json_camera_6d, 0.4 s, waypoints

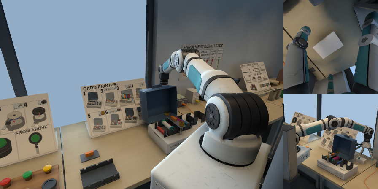R 159 67 1178, 0 96 27, -55 -23 80, 158, tips 0 -90 147, 112 -36 130, 53 73 146, -53 72 147, -112 -36 130. Base. Camera 567, 1 -93 -37
{"arm": {"position": [0.159, 0.067, 1.178], "rotation": [-0.835, 0.149, -0.530, -0.551, -0.229, 0.803], "gripper": 0.158, "thumb": [0.000, -0.090, 0.147], "index": [0.112, -0.036, 0.130], "middle": [0.053, 0.073, 0.146], "ring": [-0.053, 0.072, 0.147], "little": [-0.112, -0.036, 0.130]}, "base": [0.000, 0.000, 0.000]}

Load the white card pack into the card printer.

{"arm": {"position": [0.156, 0.075, 1.180], "rotation": [-0.830, 0.152, -0.537, -0.558, -0.234, 0.796], "gripper": 0.137, "thumb": [0.000, -0.075, 0.147], "index": [0.112, -0.036, 0.130], "middle": [0.044, 0.061, 0.147], "ring": [-0.045, 0.062, 0.147], "little": [-0.113, -0.037, 0.129]}, "base": [0.000, 0.000, 0.000]}
